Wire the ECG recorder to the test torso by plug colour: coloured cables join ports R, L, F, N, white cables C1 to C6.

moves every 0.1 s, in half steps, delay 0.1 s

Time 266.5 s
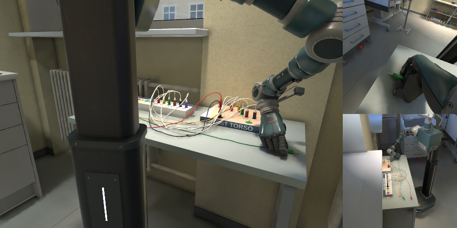C519 R594583402537591480453500412009t518530606i518565608m507543574r490540566l479539559e587493372

Rt500505500i501495500
hold
Ri501495500
Ri500495500
Rt500499499i500497499
R498500499t501506496i502492495m500500498r500500497l500500498
Rt502513493i503488492m500500497
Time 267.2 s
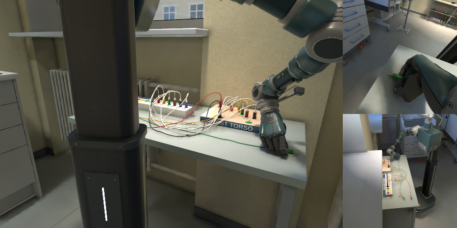C519 R594583402537591480453500412003t518533606i518558608m507543574r490540566l479539559e587493372

Rt502515492i503487492m500500497r500500497l501500497
Rt501517491i501485491m500500497r500500497
Rt501516491i501486492m500500497r500500497l501501498
Rt501511494i502490495m500500497r500500497l500500498
Rm500500497r500500497l500500498
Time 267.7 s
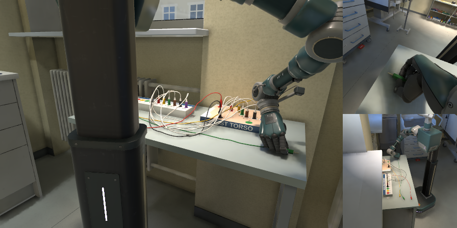C519 R594583402537591481453500412001t518535606i519557607m507543568r490540561l479540555e587493372

Rt501513493i502488494m500500497l500500498
Rt501515492i503486493m500500497r500501497l500501498
Rt501516490i502484490l500501498
Rt502518489i502483489m500501498
R497498500i503484490r500501499l500501499
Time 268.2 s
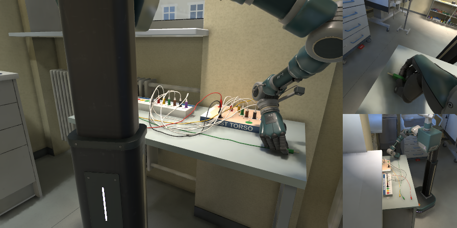C519 R594583402537591480453500412000t518535606i519557607m507543564r490541557l479541552e587493372

R496492502m500501499
R495482504502502501500
R492470507506504505500r499501499
R490460513513512513500t502514492i502487492m500501499l500501499
R491452521520520523500t501509495i501491495
